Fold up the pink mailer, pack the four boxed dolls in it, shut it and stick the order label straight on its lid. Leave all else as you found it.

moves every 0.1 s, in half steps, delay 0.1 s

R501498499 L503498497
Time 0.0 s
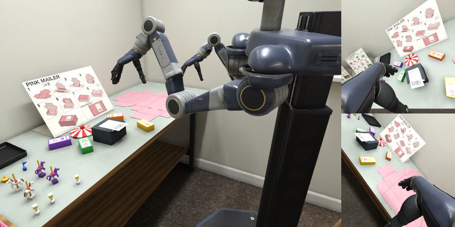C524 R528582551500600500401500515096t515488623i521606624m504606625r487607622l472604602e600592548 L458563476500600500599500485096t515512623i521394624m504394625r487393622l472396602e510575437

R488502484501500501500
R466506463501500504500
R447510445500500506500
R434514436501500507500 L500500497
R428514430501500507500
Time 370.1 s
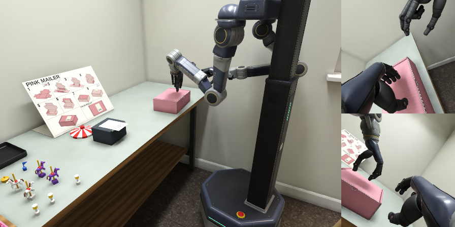C524 R553599598435571528435429528055t515512624i524582626m506582625r490540566l479539560e681575565 L512604579493600503477501403052t515487624i521420625m504420625r488419622l473417609e557595517

L490486504506484500500
L480474508513468502500
L476468509517460504500
L476466509517460504500
L477468507517460504500
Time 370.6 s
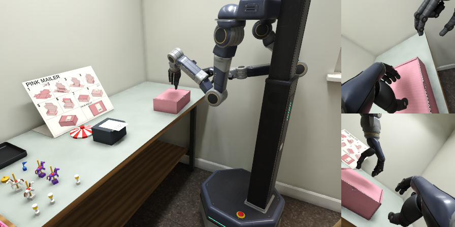C524 R553598598435571528435429528055t515512624i524582626m506582625r490540566l479539560e681575565 L508599581491599509497509400052t515487624i521420625m504420625r488419622l473417609e558596516

L476468509515460502500
L476468509515460502500
L476468509517460504500
L476468509515460505500
L476468509515460505500
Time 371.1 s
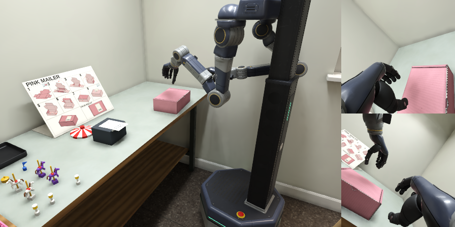C524 R553599598435571528435429528055t515512624i524582626m506582625r490540566l479539560e681575565 L500591584484597519534524409052t515487624i521420625m504420625r488419622l473417609e561596513

L477468510517460504500
L477470510515460502500
L477468510515460502500
L478470509514462503500
L488480505508478503500
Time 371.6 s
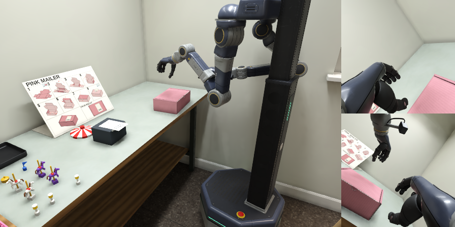C524 R553598598435571528435429528055t515512624i524582626m506582625r490540566l479539560e681575565 L493582588473593525564537433052t515487624i521420625m504420625r488419622l473417609e561596514

L499492501504494502500
hold
L500500497500500500500
hold
L501500499 B499505501
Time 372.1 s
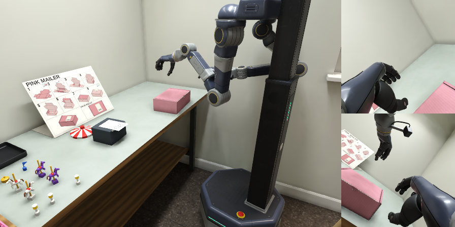C524 R553598598435571528435429528055t515512624i524582626m506582625r490540566l479539560e681575565 L491579589469592526570540441052t515487624i521420625m504420625r488419622l473417609e561596516

B498515504
B497526508
B496536511
B495545513
B494552515
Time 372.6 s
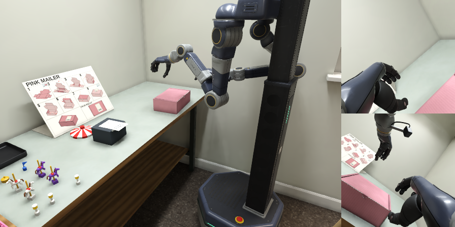C524 R545599586434571526434429526055t515512624i524582626m506582625r490540566l479539560e674575558 L483580575468592525572540443052t515487624i521420625m504420625r488419622l473417609e556596506

B494557516
B493561518
B492564519
B492566519
B492565519
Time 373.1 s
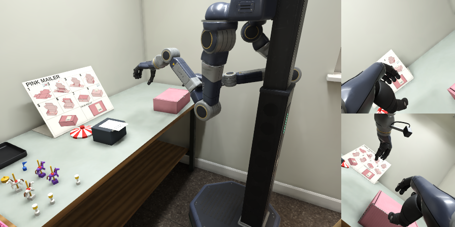C524 R523599553433571522433429522055t515512624i524582626m506582625r490540566l479539560e655575535 L462580538467592523575540448052t515487624i521420625m504420625r488419622l473417609e540596475

B492562518
B493558517
B494552515
B495544513
B496536511
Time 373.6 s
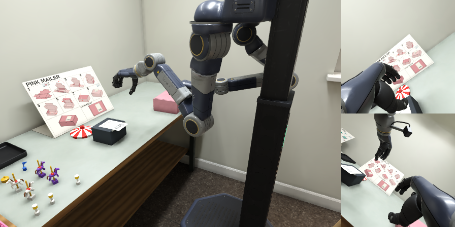C524 R505598519432571518431429517055t515512624i524582626m506582625r490540566l479539560e637575509 L445580500466592521579540453052t515487624i521420625m504420625r488419622l473417609e527596442

B497526508
B498516504
hold
hold
hold
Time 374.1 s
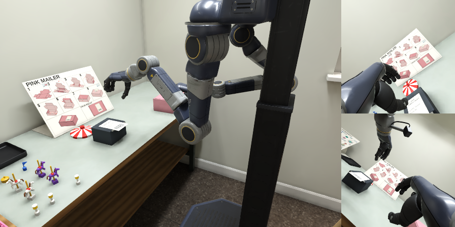C524 R500598509431571516431429516055t515512624i524582626m506582625r490540566l479539560e631575499 L440580488465592520580540455052t515487624i521420625m504420625r488419622l473417609e522596429

hold
hold
hold
hold
hold
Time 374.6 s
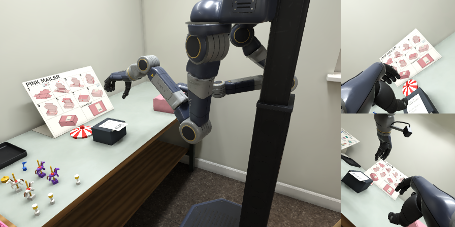C524 R500598509431571516431429516055t515512624i524582626m506582625r490540566l479539560e631575499 L440580489465592520580540455052t515487624i521420625m504420625r488419622l473417609e522596429

R499500496i500499500m500499500
R481506476501504504500
R461514454504506510500
R442522431505508514500t500505500i500498500m500498500r500500499l500500499
R430526418505512514500t500503500i500497500m500497500r499500500l501500500e404566517
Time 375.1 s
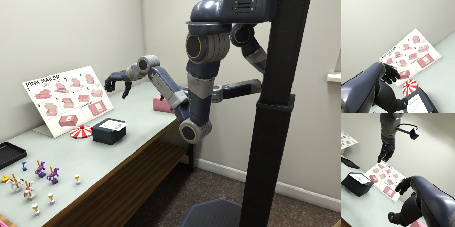C524 R494601503428567519435426517054t515512624i524581626m506581625r490540566l479539560e626580502 L441579489465592520580540454052t515487624i521420625m504420625r488419622l473417609e522596429

R426526413505512517500t500503500i500498500m500498500r499500500e383564515
R427524415505512517500t500501500r500500501l500500501
R434522419505510514500t500502500i500499500m500499500
R444524432505508512500t500501500
R449524441505508512500t500502500i500498500m500498500r500500499e317500537
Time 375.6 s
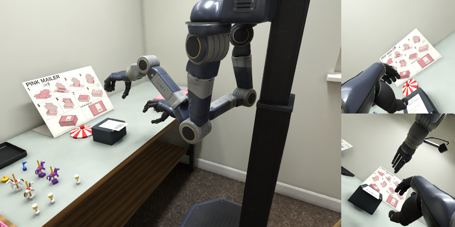C524 R474607481422554530449416520047t515516624i524578626m506578625r490540567l478539560e591596511 L440580489465592520580540454052t515487624i521420625m504420625r488419622l473417609e522596429

R450520443504508510500i500498500m500498500e337482497
R454512444502508509500t500504500i500497500l501500499
R473504468503506506500t500499500i500499500
R494500487t500499500
Rt500499500r500500501
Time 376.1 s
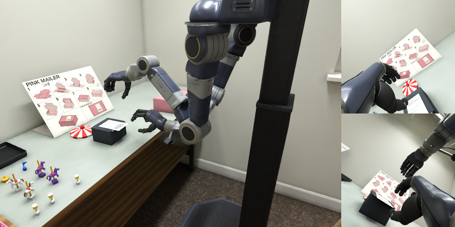C524 R462611469420546537458411520043t515518624i524576626m506576625r490540566l479539559e554592511 L440580488465592520580540455052t515487624i521420625m504420625r488419622l473417609e522596429

hold
hold
hold
hold
R501500499
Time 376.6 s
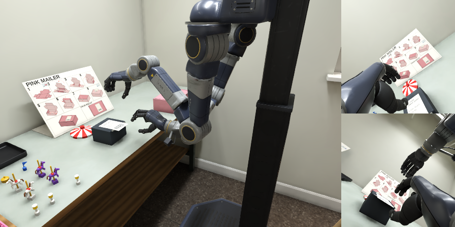C524 R463611469420547537458412520044t515518624i524576626m506576625r490540566l479539559e554592511 L440580489465592520580540454052t515487624i521420625m504420625r488419622l473417609e522596429

hold
hold
R478514512i500499500
R454528523t500506499i500497499m500497499r500500499
R436528528t500503500i500496500m500497500
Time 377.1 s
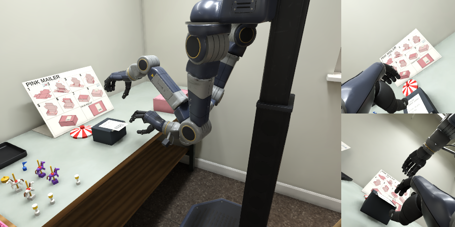C524 R459613471420547537458412520043t515518624i524575626m506576625r490540566l479539559e553592510 L441579489465592520580540454052t515487624i521420625m504420625r488419622l473417609e522596429

R431522531t500504500m500498500
R441512527t501510498i499495499m500495499r500501498l500500498
R457502521t500503500i500498500m500498500r500501500l500500501
R478498512t500508498i500495499m500495499r500500499l500500499
Rt499495501i500502501m500501501r500500501l500500501
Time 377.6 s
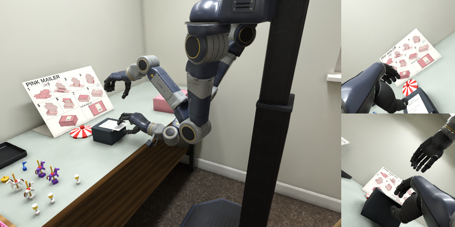C524 R443617478420547537458412520029t516526623i523570625m506571625r490541565l479539559e544588509 L440580489465592520580540454052t515487624i521420625m504420625r488419622l473417609e522596429

Rl500500501
Rt500496502i500502501m500501501r500500501
R503498500t501505499i500497499m500497499
Rt500503500i500495500m500497500
R503496500t500504500i500497500m500498500
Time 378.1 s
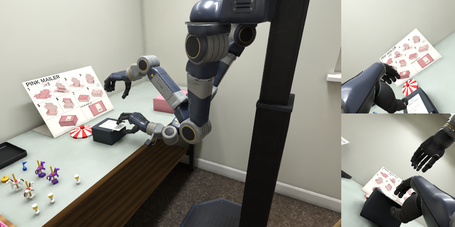C524 R443617478420547537458412520028t515526624i523569625m506569625r490540566l479539560e543588509 L440580489465592520580540454052t515487624i521420625m504420625r488419622l473417609e522596429

Rt500509498i500495499m500496499r500500498l500500498
Rt500501500i500498500m500499500r499500500l501500500
Rt501506498i500495499m500496499r500500498l500500498
R500498500t500496501i500501500m500501500r500500501l500500501
R500496500t500503500i500498500m500498500r501500500l500501500
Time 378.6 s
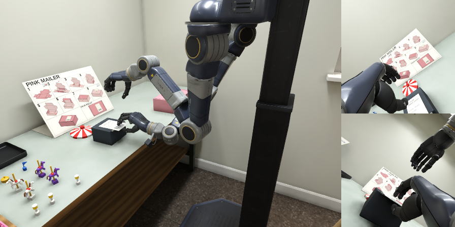C524 R443617478420547537458412520016t516533623i523563625m506565624r490540564l479539558e543588509 L440580489465592520580540454052t515487624i521420625m504420625r488419622l473417609e522596429

Rt499498502m500499501r500500502l500500501
R503496500t500502501i500497501m500497501r500500501
R503494500t500503500i500496500m500496500
Rt500505500i500495500m500495500
R501498501m500495500
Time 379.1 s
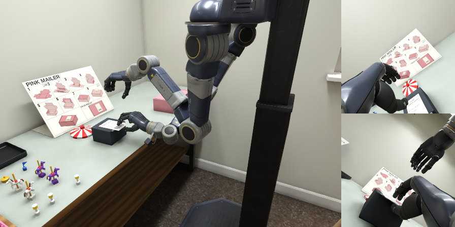C524 R443616478420547537458412520012t515534624i523560625m506562625r490540566l478539559e543588509 L440580489465592520580540454052t515487624i521420625m504420625r488419622l473417609e522596429

Rt500503499i500498499m500499499l501500500
Rt500502500i500497500m500497500
Rt500504500i500496500m500496500
R503496500
Rt500504500i500495500m500495500
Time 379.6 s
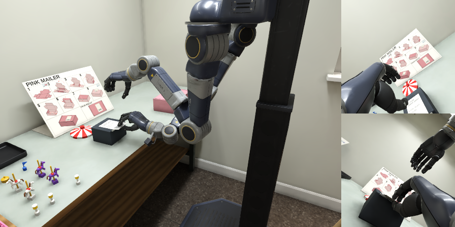C524 R443616478420547537458412520002t515539624i524554625m506556625r490540566l479539559e543588509 L440580489465592520580540454052t515487624i521420625m504420625r488419622l473417609e522596429

Rt500504500i500499500m500496500
Rt500505498i499497499m500499499
Rt501513495i498494497m499496497r500500497l500500498
Rt502520491i498490495m499492495
Rm499491495r500500497l501500497
